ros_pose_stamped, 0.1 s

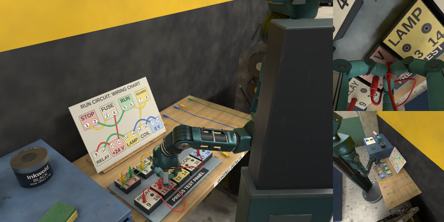R 75 347 50, 4 1 -100, -50 -86 -3, 7, tips 0 -11 134, 11 6 135, -11 6 135. Base. Camera -655 310 757, 87 3 -48, 1 -100 -4
pose: {position: {x: 0.0753, y: 0.3472, z: 0.0495}, orientation: {x: -0.965, y: 0.262, z: -0.017, w: 0.009}}
gripper: {position: 0.0072}
thumb: {thumb_x: 0.0000, thumb_y: -0.0106, thumb_z: 0.1339}
index: {index_x: 0.0107, index_y: 0.0062, index_z: 0.1352}
middle: {middle_x: -0.0110, middle_y: 0.0064, middle_z: 0.1353}
base: {forward: 0.0000, left: 0.0000, turn_left: 0.000}

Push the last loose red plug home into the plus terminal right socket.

pose: {position: {x: 0.0759, y: 0.3464, z: 0.0465}, orientation: {x: -0.965, y: 0.262, z: -0.017, w: 0.009}}
gripper: {position: 0.0000}
thumb: {thumb_x: 0.0000, thumb_y: -0.0046, thumb_z: 0.1279}
index: {index_x: -0.0022, index_y: -0.0018, index_z: 0.1222}
middle: {middle_x: 0.0030, middle_y: -0.0016, middle_z: 0.1223}
base: {forward: -0.0002, left: 0.0000, turn_left: 0.000}
